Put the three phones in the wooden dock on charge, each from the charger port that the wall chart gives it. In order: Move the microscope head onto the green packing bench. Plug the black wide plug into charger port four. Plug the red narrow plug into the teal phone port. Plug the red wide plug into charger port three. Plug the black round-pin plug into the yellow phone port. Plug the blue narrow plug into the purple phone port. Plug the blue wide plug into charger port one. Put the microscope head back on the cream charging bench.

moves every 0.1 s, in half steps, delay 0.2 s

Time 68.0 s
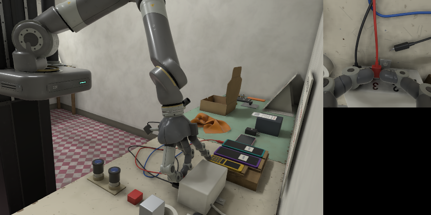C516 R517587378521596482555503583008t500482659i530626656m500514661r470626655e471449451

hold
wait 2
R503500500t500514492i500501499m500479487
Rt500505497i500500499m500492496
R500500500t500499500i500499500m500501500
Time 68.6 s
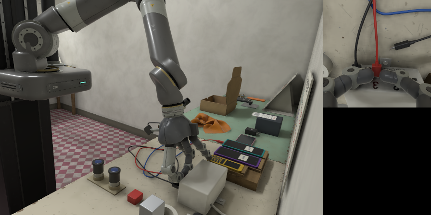C516 R518587378522596482555503583008t500482659i530626656m500514661r470626655e471449450

R500498500t500498500m500502500
R500486500t500496500i500503497m500504500
R500468500500498500500t500495500i500505496m500505500
R500452500499496502500t500498499i500505496r500499501
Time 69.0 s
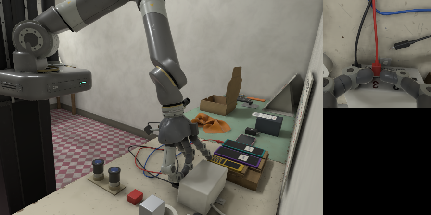C516 R518586378522596482555503583010t500481659i530621661m500515661r470626655e471448450

R498446499496490502500t500500499m500501499
R502460501491472506500i500501499
R500478500486458510500t500501499
R500488500485452511500
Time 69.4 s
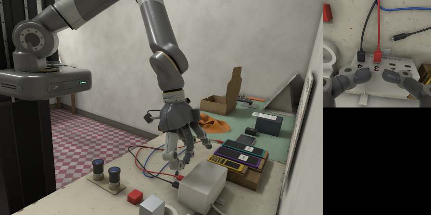C516 R518576378522596481549506587017t500478659i530624657m500518661r470626656e467443453

R499490502485450511500
R499492502483450510500t500501500
R500492500483452510500
R499492502484452513500
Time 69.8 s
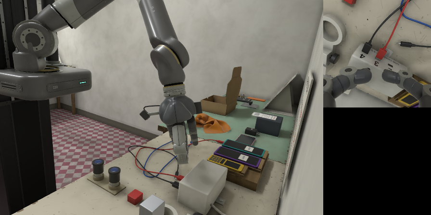C516 R518573378522595479512519597016t500479658i530624658m500518660r470625656e464441454

R496492502484452513500
R493494503484452513500
R494494501485452511500
R495496504486452512500
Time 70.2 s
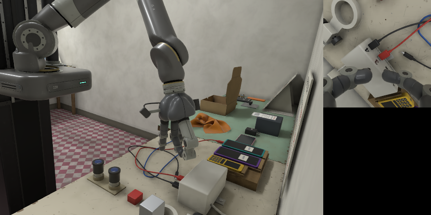C516 R517571378522594475473531591015t500480658i530624658m500518660r470625656e462438455

R492498504485452514500
R493498503482452514500
R493500503484452516500
R492500504485452514500
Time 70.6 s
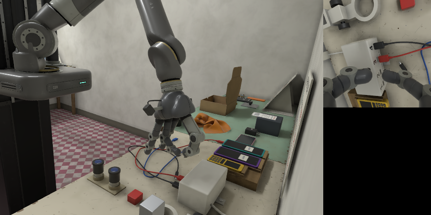C516 R516570379522593472438535570015t500480658i530624658m500518660r470625656e460436454

R492500501485454514500
R492500501484454516500
R494502505484452516500
R494502505484452516500
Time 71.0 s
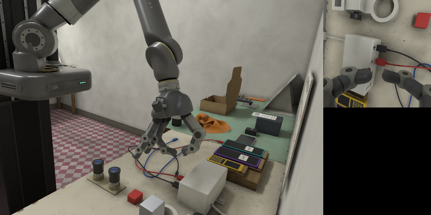C516 R514570379522593469413533537015t500480658i530624658m500518660r470625656e458434453

R492504501484454516500
R493506503485454518500
R496506502485454518500
R497506500486454517500
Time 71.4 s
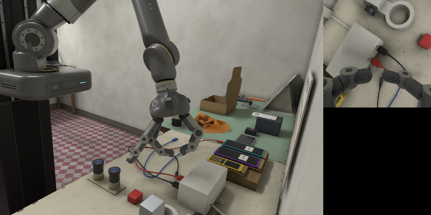C516 R512571380522591466403523498015t500480658i530624658m500518660r470625656e457432452

R497508500485454518500
R499508502485454518500
R500510503485454518500e507510510
R498510499485454518500e510512514
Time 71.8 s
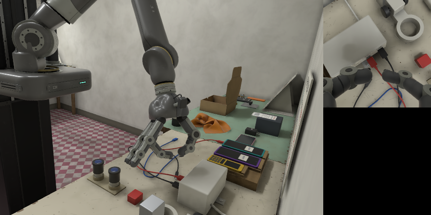C516 R512573380522590463408506461015t500480658i530624658m500518660r470625656e457432452

R500510500485454518500e509512511
R500512500483454520500
R500514500483456520500
R502528501490466515500
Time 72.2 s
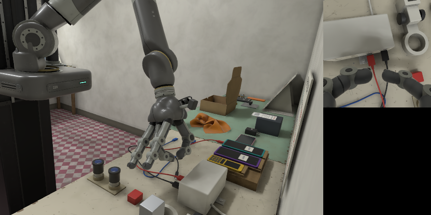C516 R512575380522589460429487431015t500480658i530624658m500518660r470625656e459434454

R500542500493478510500
R502548497
R503546500
R501536498
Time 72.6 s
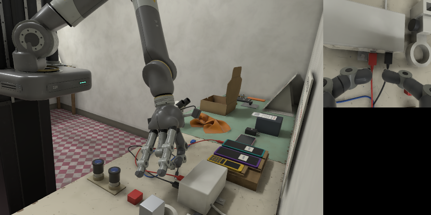C516 R512582380522588458448474418015t500480658i530624658m500518660r470625656e463438453

R500524497
R500512500
hold
hold
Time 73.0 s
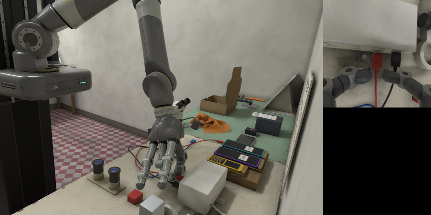C516 R512590380522588458448474419015t500480658i530624658m500518660r470625656e467443449

R500500500500498500500t500504500i500501499m500496500
R501500498499496502500t500505500m500495500
R502500497t500500499m500499500r500499501
R504500498502498501500t500504498i500499500m500494497r500497503
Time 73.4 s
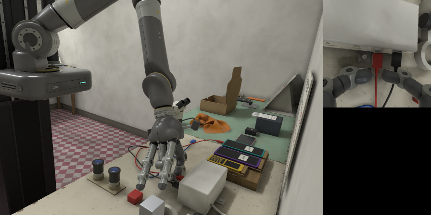C516 R513590380522588458449474418012t500481658i530623658m500517660r470625656e468443449

R505500496t500502500i500502498m500498500r500499500
R505498496t500502499i500501499m500495498r500499501
R507498497t500505497i500499500m500490495r500496504
R511496495498502499500i500495504m500489494r500493505
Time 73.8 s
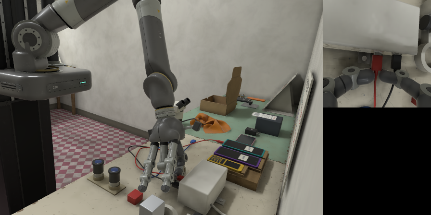C516 R513590379522589459450474417006t500484657i530620661m500513660r470623659e468443448

R512496494t500505498i500493506m500490495r500491507
R513496492501502498500i500494504r500492506
R514498490501502498500t500504499i500496503m500491496r500492505
R515498489i500496502m500492496r500492505
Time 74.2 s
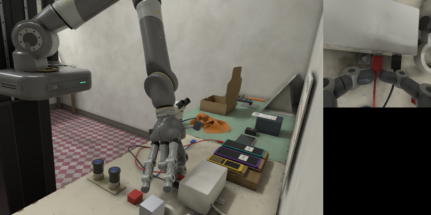C516 R514589379522588459450474418005t500484656i530613667m500513660r470615665e468444449

R518498488i500495503r500492505
R514498490i500496502r500492505
Rt500503500i500494503m500493497r500492504
Ri500494503
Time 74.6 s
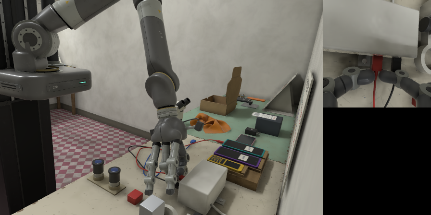C516 R514589379522589459449474418005t500484656i530607671m500513660r470605671e468444449

Ri500494503r500496502
Ri500494503r500496502
Rm500494497
R509498494t500499500i500504498m500497498r500505497
